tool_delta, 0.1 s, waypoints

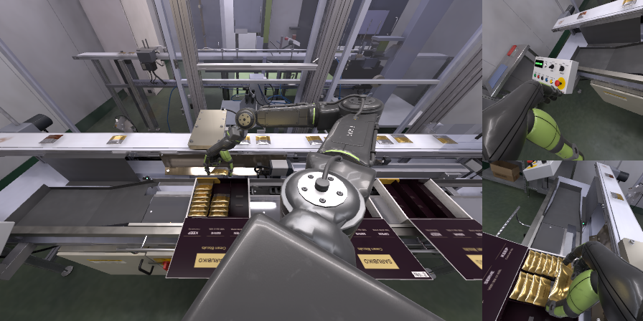R -83 452 388, 1 93 -37, -98 8 18, 45, tips 15 4 124, 15 86 125, 6 44 68, -10 41 61, -22 40 55. L -497 264 -51, 0 100 0, 83 0 -56, 96, tips 15 12 123, 21 -106 124, 4 -106 125, -13 -107 122, -28 -104 102. Base. Head -56 45. Camera 625, 0 71 71, 100 0 0

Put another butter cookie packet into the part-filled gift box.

R467509570503534481485t500505500i500495500m500500501r500500501l501500501 L499499501500500500500 B500500500 E501500
